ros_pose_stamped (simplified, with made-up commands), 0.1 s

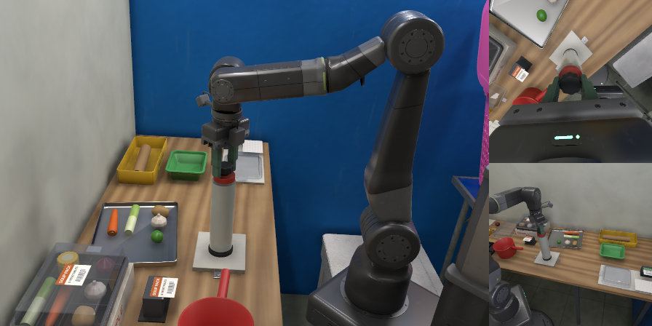R 399 206 252, 0 0 -100, 7 -100 0, 40. Base. Camera -309 865 762, 62 -64 -45, -69 -72 6
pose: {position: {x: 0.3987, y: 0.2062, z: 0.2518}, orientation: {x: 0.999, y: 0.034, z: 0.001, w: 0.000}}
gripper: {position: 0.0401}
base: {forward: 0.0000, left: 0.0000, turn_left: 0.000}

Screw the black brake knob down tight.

pose: {position: {x: 0.3986, y: 0.2061, z: 0.2514}, orientation: {x: 0.978, y: -0.208, z: 0.001, w: 0.001}}
gripper: {position: 0.0303}
base: {forward: -0.0002, left: 0.0000, turn_left: 0.000}
